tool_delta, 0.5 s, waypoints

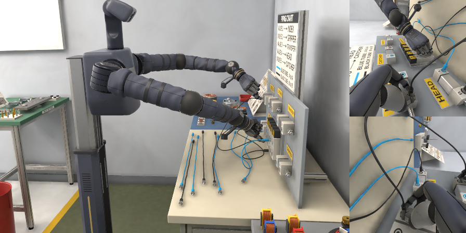R 393 529 1529, 76 64 -3, 5 0 100, 0, tips 17 36 124, 16 57 125, 7 44 68, -10 40 60, -21 40 54. L 416 365 1704, 75 65 -15, 19 0 98, 0, tips 18 -37 124, 16 -58 125, 6 -44 68, -10 -40 60, -21 -40 54. Base. Camera 604, -1 26 97, 100 3 0

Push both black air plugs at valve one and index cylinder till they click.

R489496514501500501500t501525489i505474487m500501496r499502497l500502497 L492502503499500500501t501474488i505524488m500500495r499498496l500499498 B500500500
